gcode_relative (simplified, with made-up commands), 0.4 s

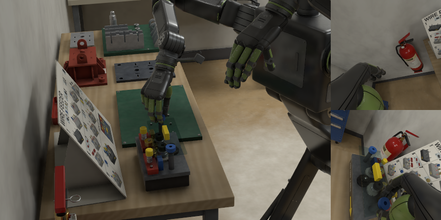R 407 -183 994, 1 -1 -100, 86 51 0, 24, tips 15 27 125, 24 65 125, 7 67 125, -10 40 66, -21 39 60. L 403 210 1278, 0 0 -100, -100 0 0, 96, tips 15 12 123, 21 -106 124, 4 -106 125, -13 -107 122, -28 -104 102. Base. Camera 1109 1028 1766, -45 -76 -47, -85 53 -4

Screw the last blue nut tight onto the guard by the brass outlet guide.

T1 G91 G1 X0.8 Y1.0 Z0.4 A0.1 B0.7 C-31.4 S2.9
T1 M100 (thumb) 3.2 27.0 -10.5
T1 M100 (index) -2.2 -12.1 -4.3
T1 M100 (middle) -1.1 -11.2 -5.8
T1 M100 (ring) 0.1 -0.1 -2.6
T1 M100 (little) 0.5 0.0 -3.2
